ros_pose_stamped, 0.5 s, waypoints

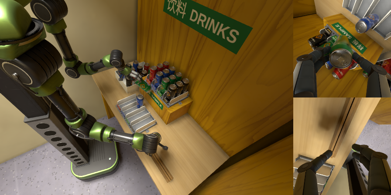R 474 -379 130, 0 -1 -100, -71 -70 1, 49, tips 0 -33 145, 12 32 146, -12 33 146. L 491 58 302, 70 -28 -66, -36 65 -67, 49, tips 0 32 145, 12 -34 147, -12 -33 147. Base. Camera 293 -662 1010, 23 60 -77, 96 -29 6
right_pose: {position: {x: 0.4742, y: -0.3794, z: 0.1303}, orientation: {x: 0.923, y: -0.384, z: -0.001, w: 0.003}}
right_gripper: {position: 0.0489}
right_thumb: {thumb_x: 0.0000, thumb_y: -0.0334, thumb_z: 0.1451}
right_index: {index_x: 0.0115, index_y: 0.0325, index_z: 0.1462}
right_middle: {middle_x: -0.0115, middle_y: 0.0326, middle_z: 0.1462}
left_pose: {position: {x: 0.4907, y: 0.0583, z: 0.3022}, orientation: {x: -0.309, y: 0.856, z: -0.278, w: 0.308}}
left_gripper: {position: 0.0487}
left_thumb: {thumb_x: 0.0000, thumb_y: 0.0322, thumb_z: 0.1446}
left_index: {index_x: 0.0115, index_y: -0.0342, index_z: 0.1468}
left_middle: {middle_x: -0.0115, middle_y: -0.0329, middle_z: 0.1469}
base: {forward: 0.0000, left: 0.0000, turn_left: 0.000}

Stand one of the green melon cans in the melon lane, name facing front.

right_pose: {position: {x: 0.4742, y: -0.3796, z: 0.1302}, orientation: {x: 0.923, y: -0.384, z: -0.001, w: 0.003}}
right_gripper: {position: 0.0494}
right_thumb: {thumb_x: 0.0000, thumb_y: -0.0337, thumb_z: 0.1452}
right_index: {index_x: 0.0115, index_y: 0.0327, index_z: 0.1461}
right_middle: {middle_x: -0.0115, middle_y: 0.0329, middle_z: 0.1461}
left_pose: {position: {x: 0.5107, y: -0.0168, z: 0.3037}, orientation: {x: 0.115, y: 0.971, z: -0.085, w: 0.192}}
left_gripper: {position: 0.0339}
left_thumb: {thumb_x: 0.0000, thumb_y: 0.0124, thumb_z: 0.1391}
left_index: {index_x: 0.0115, index_y: -0.0174, index_z: 0.1433}
left_middle: {middle_x: -0.0115, middle_y: -0.0162, middle_z: 0.1432}
base: {forward: 0.0000, left: 0.0001, turn_left: 0.000}
